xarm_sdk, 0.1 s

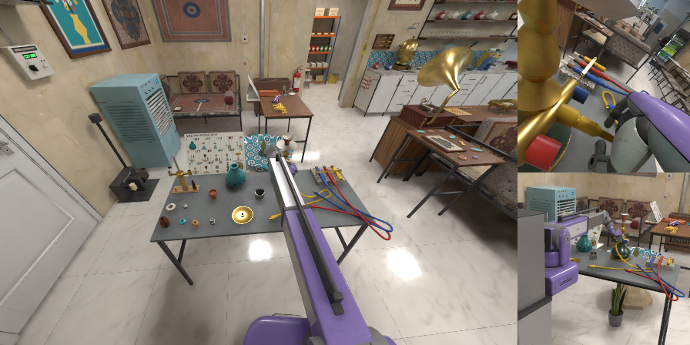R 844 36 153, 14 1 -99, 3 -100 0, 7, tips 18 29 105, 18 66 105, 7 36 84, -9 31 77, -18 32 69. Base. Camera 41 176 858, 76 4 -65, 5 -100 0
arm.set_servo_cartesian([843.5, 35.6, 152.8, -179.9, -8.2, 1.7])
arm.set_gripper_position(62)
arm.move_thumb(17.6, 29.1, 105.3)
arm.move_index(18.0, 65.8, 104.8)
arm.move_middle(6.6, 36.0, 84.2)
arm.move_ring(-8.9, 31.0, 77.4)
arm.move_little(-18.2, 31.8, 68.9)
base.move(0.0, 0.0, 0.0)

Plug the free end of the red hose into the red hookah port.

arm.set_servo_cartesian([843.4, 35.6, 152.8, -179.9, -8.2, 1.7])
arm.set_gripper_position(57)
arm.move_thumb(17.6, 29.3, 103.9)
arm.move_index(17.4, 65.7, 104.6)
arm.move_middle(6.6, 36.0, 86.2)
arm.move_ring(-8.6, 31.8, 77.6)
arm.move_little(-18.2, 32.8, 70.9)
